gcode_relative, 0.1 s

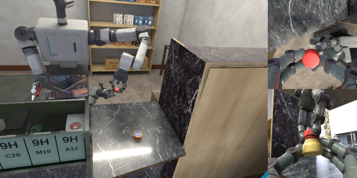R 482 338 81, 71 55 44, 62 -78 -1, 27, tips 0 -23 145, 12 20 146, -12 22 147. L 493 346 116, -23 -17 -96, -38 -89 25, 22, tips 0 19 145, 12 -20 146, -12 -20 146. Camera 1473 184 721, -82 24 -51, 22 97 9

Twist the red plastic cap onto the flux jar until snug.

T1 G91 G1 X0.0 Y0.0 Z0.0 A0.0 B0.0 C0.0 S11.7
T1 M100 (thumb) 0.0 1.5 -1.0
T2 G91 G1 X-0.1 Y0.3 Z-0.3 A-1.2 B-1.0 C-5.2 S6.7
